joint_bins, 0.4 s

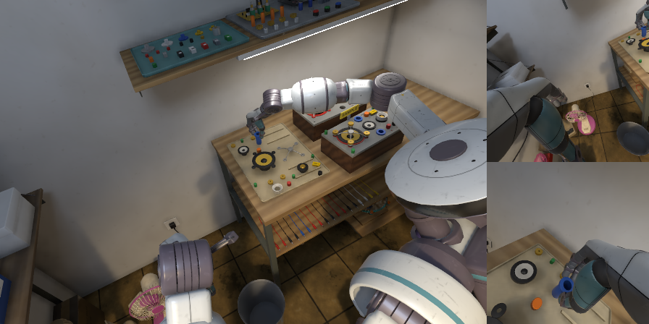R joints 133 39 -97 82 65 -65 57, 961 -210 81, 0 0 -100, 99 -12 0, 31, tips 21 30 154, 34 81 155, 9 81 154. L joints 39 82 40 129 88 -99 33, 513 456 293, 0 0 -100, -100 0 0, 119, tips 21 14 152, 30 -130 154, 6 -130 154. Torso joints 270. Base. Camera 130 503 944, 59 -42 -69, -69 -71 -16

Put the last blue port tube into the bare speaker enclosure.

133 128 127 127 133 126 125 33 128 128 128 128 128 128 128 128 128 128 128 128 128 128 128 128 255 128 128 128 128 128 128 128 128 128 129 128 128 128
